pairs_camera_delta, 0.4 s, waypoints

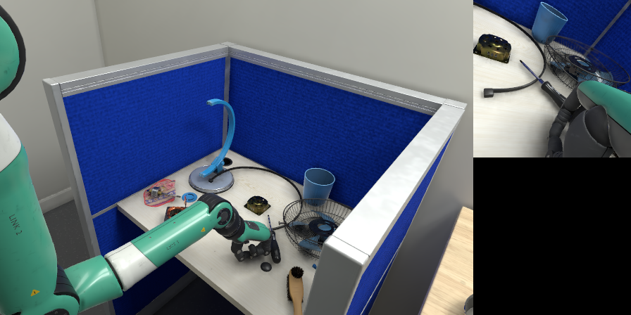R 40 291 942, -6 84 53, 92 -16 35, 0, tips 24 49 133, 28 66 135, 9 54 90. Camera 751, 6 -84 -53

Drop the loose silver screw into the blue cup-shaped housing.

position x=+1 y=-19 z=-12 rotation rx=-0.1 ry=+0.0 rz=+0.0 thumb thumb_x=+1 thumb_y=+3 thumb_z=-1 index index_x=+0 index_y=-2 index_z=-1 middle middle_x=+0 middle_y=+0 middle_z=-6
